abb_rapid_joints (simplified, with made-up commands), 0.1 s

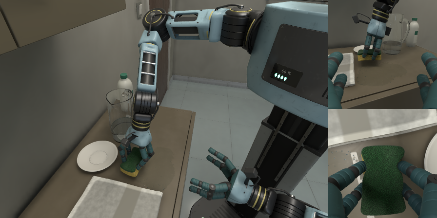R joints 85 68 -121 114 -123 45 -57, 442 -278 54, 30 8 -95, 46 -89 7, 41, tips 19 -28 132, 19 29 132, -19 31 131, -19 -30 132. L joints 28 40 -92 107 -126 -25 -113, 312 -82 117, 35 -94 1, -94 -35 1, 110, tips 19 63 131, 19 -63 131, -19 -63 131, -19 63 131. Torso joints 766. Camera 606 106 582, -48 -64 -60, -80 59 1
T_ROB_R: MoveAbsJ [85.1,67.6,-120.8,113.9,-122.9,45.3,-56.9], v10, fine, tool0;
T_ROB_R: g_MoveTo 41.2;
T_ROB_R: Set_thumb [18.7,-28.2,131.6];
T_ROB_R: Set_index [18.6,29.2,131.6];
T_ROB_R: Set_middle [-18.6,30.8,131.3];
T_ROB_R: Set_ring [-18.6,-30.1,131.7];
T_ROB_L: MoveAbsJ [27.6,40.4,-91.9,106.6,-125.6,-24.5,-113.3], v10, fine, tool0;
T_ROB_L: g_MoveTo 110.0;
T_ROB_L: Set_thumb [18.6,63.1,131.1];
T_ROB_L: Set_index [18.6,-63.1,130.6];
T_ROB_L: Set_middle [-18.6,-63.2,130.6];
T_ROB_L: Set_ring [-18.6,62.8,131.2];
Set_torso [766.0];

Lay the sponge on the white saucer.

T_ROB_R: MoveAbsJ [86.3,68.4,-119.4,114.2,-122.2,48.4,-52.9], v150, fine, tool0;
T_ROB_R: g_MoveTo 27.0;
T_ROB_R: Set_thumb [18.7,-25.2,130.5];
T_ROB_R: Set_index [18.6,24.8,130.6];
T_ROB_R: Set_middle [-18.6,25.1,130.3];
T_ROB_R: Set_ring [-18.6,-25.0,130.7];
T_ROB_L: Set_thumb [18.6,63.4,130.9];
T_ROB_L: Set_index [18.6,-62.8,130.7];
T_ROB_L: Set_middle [-18.6,-62.9,130.8];
T_ROB_L: Set_ring [-18.6,63.7,130.6];
